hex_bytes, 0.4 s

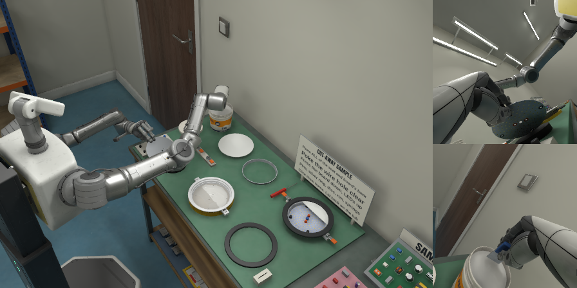R 20 1216 1702, 5 88 47, 18 -47 87, 3, tips 17 41 134, 26 60 135, 7 60 135, -11 46 60. L -307 1303 1504, 75 29 -59, -23 96 18, 0, tips 17 -40 133, 26 -52 135, 7 -52 134, -11 -47 60. Base. Camera 1402, 0 66 75, 100 0 0

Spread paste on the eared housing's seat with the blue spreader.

7F475082B8037FE808FFF8008008008008008008008008008008008007FE8027FD800800800FFF800800800800800800800800800800800800800800800
